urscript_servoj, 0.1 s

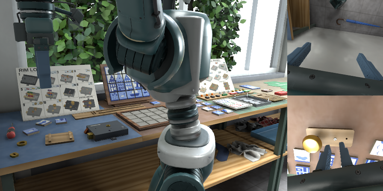R joints 63 115 -120 63 -47 51 -139, 7 -752 80, 0 0 -100, 93 -37 0, 21. L joints 18 128 4 137 133 -79 78, 252 299 359, -1 -1 -100, -64 76 0, 110. Torso joints 446. Base. Camera -84 737 452, 24 -94 -25, -97 -25 2
servoj([1.0937, 2.0049, -2.0870, 1.0968, -0.8163, 0.8986, -2.4276]) # right
rq_move(207) # right
servoj([0.3088, 2.2383, 0.0675, 2.3915, 2.3208, -1.3826, 1.3592]) # left
rq_move(0) # left
set_torso([0.446])
set_base([0.000, 0.000, 0.0000])

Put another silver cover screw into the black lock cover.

servoj([1.1454, 1.9733, -2.1739, 1.0776, -0.7846, 0.8519, -2.4366]) # right
